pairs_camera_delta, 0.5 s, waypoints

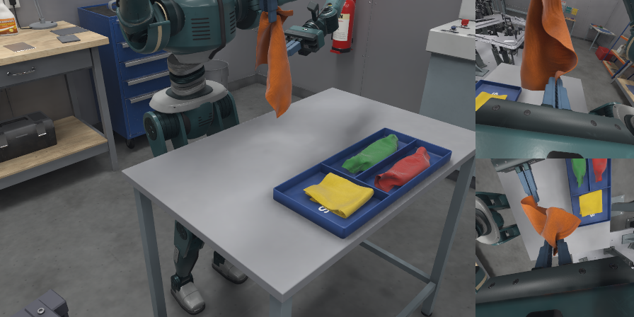R 77 -348 1062, 10 82 57, 67 36 -64, 12. L 124 -288 1211, -69 59 -41, -68 -33 66, 2. Base. Camera 665, -2 -87 -49

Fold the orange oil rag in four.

R: position x=-20 y=+32 z=-12 rotation rx=+4.2 ry=+2.2 rz=-4.1 grip=-4 | L: position x=+26 y=-36 z=-14 rotation rx=+10.7 ry=+5.7 rz=-10.5 grip=-2 | base forward=+0 left=+1 turn_left=+0.0
